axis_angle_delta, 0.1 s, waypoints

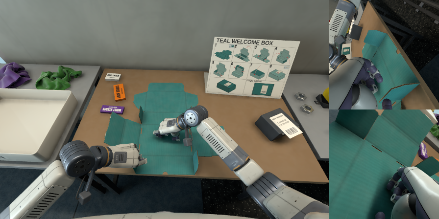R 470 -12 -1, 1 0 -100, 18 98 1, 29, tips 16 16 107, 16 78 107, 6 44 74, -10 40 66, -22 39 60. L 339 122 84, 41 0 -91, 1 100 0, 20, tips 17 -23 107, 17 -72 107, 6 -43 74, -10 -40 66, -21 -39 60. Base. Head 0 52. Camera 122 0 666, 62 0 -79, 0 -100 0

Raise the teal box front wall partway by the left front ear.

right position: -0.1 -0.1 -1.3; rotation: -0.19 0.98 0.08 0.6; gripper: 3.3; thumb: 0.0 -0.2 0.1; index: -0.1 0.5 0.3; middle: 0.0 0.0 0.0; ring: 0.0 0.0 0.0; little: 0.0 0.0 0.0
left position: 0.2 0.2 -0.1; rotation: -0.23 0.97 0.02 0.3; thumb: 0.0 0.1 -0.1; index: 0.0 0.0 0.0; middle: 0.0 0.0 0.0; ring: 0.0 0.0 0.0; little: 0.0 0.0 0.0
base: 0.0 0.0 0.0
head: -0.4 0.0
